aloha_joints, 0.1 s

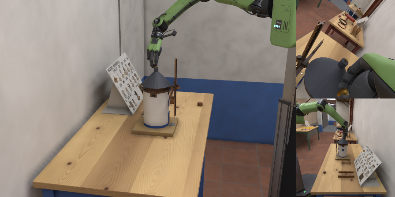R joints -49 107 72 43 73, 442 -526 1122, 8 0 -100, 74 67 6, 10, tips 15 33 124, 24 57 125, 6 57 125, -10 43 55. Torso joints 900. Base. Camera 1477 1161 1643, -48 -81 -34, -86 51 0
[-0.853, 1.863, 1.254, 0.750, 1.265, 0.10, 0.015, 0.033, 0.124, 0.024, 0.057, 0.125, 0.006, 0.057, 0.125, -0.010, 0.043, 0.055, 0.900, 0.000, 0.000, 0.000]

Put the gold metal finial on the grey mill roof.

[-0.828, 1.970, 1.289, 0.766, 1.300, 0.00, 0.016, 0.046, 0.120, 0.023, 0.051, 0.123, 0.006, 0.051, 0.123, -0.010, 0.043, 0.056, 0.900, 0.000, 0.000, 0.000]
